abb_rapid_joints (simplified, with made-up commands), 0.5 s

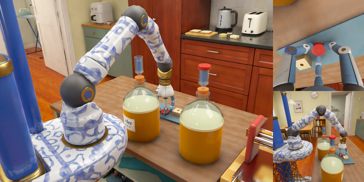R joints -9 51 6 92 -7 37 -32, 553 110 847, -1 0 -100, 64 77 -1, 35, tips 0 -25 146, 22 12 146, -23 13 146. Torso joints 593. Base. Camera -231 -695 1467, 55 73 -41, 78 -62 -6
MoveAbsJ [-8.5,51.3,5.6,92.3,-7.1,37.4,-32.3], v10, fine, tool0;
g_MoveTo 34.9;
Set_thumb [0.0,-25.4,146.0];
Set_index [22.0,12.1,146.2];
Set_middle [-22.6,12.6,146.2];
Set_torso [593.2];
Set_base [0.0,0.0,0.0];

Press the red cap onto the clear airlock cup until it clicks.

MoveAbsJ [-8.0,45.2,6.4,93.4,-6.5,42.4,-32.6], v100, fine, tool0;
g_MoveTo 19.9;
Set_thumb [0.0,-2.5,135.2];
Set_index [-6.8,-3.4,128.5];
Set_middle [6.0,-3.9,128.6];
